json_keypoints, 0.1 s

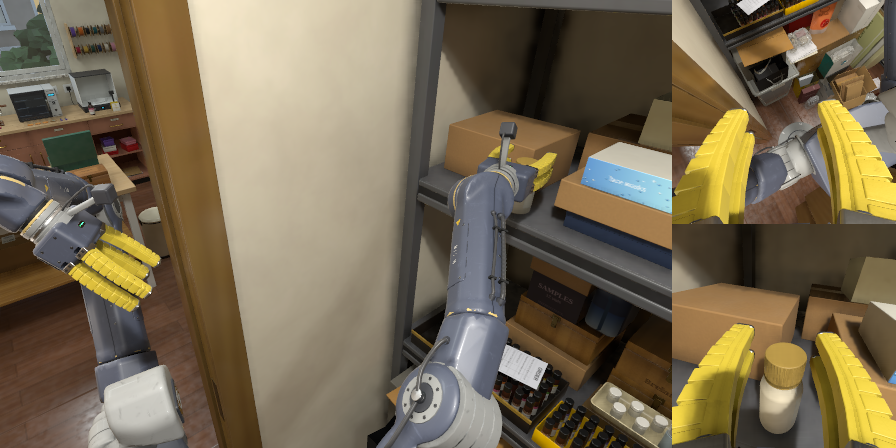R 855 28 1704, 96 28 -1, 28 -96 0, 62. L 125 195 1611, 60 -31 -74, -36 -93 9, 69. Camera 77 -423 2038, 48 71 -51, 83 -56 -1
{"right": {"points": [739.7, -4.8, 1704.7, 843.6, 67.9, 1704.2, 866.3, -11.1, 1704.0]}, "left": {"points": [53.1, 231.8, 1700.0, 108.7, 153.5, 1615.3, 141.0, 236.4, 1607.1]}}

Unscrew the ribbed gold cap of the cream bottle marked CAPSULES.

{"right": {"points": [739.6, -5.5, 1705.3, 842.5, 70.9, 1704.4, 867.3, -15.8, 1704.4]}, "left": {"points": [53.0, 231.5, 1700.1, 108.6, 153.6, 1615.2, 140.8, 236.0, 1607.2]}}
